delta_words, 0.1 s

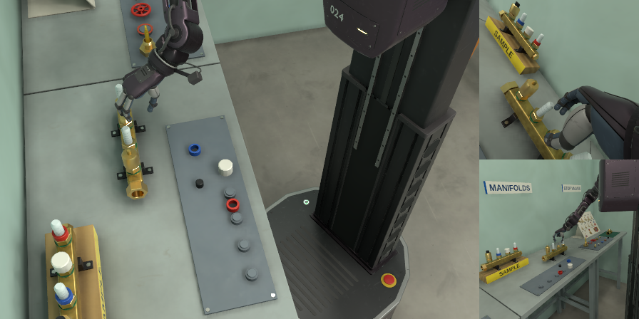R -218 977 855, -17 98 -5, -85 -17 -50, 40, tips 11 13 104, 20 66 106, 5 66 105, -8 34 54, -18 33 48. Base. Camera 1123, 0 80 60, 100 0 0

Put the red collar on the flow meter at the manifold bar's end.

R right 50 near 39 tipnear 7 ccw 2 tipleft 11 close 1t500500500i501500500m500500500r500500501l500500501 B500500500
